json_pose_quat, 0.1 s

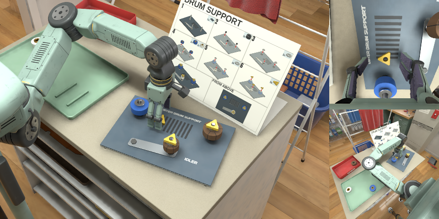R 575 -237 39, 0 0 -100, -96 -28 0, 81. Base. Camera -75 -801 980, 52 44 -73, 65 -76 0
{"arm": {"position": [0.575, -0.237, 0.039], "rotation": [0.001, -0.801, 0.599, 0.002], "gripper": 0.081}, "base": [0.000, 0.000, 0.000]}

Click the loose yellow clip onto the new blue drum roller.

{"arm": {"position": [0.575, -0.237, 0.031], "rotation": [0.001, -0.801, 0.599, 0.001], "gripper": 0.041}}
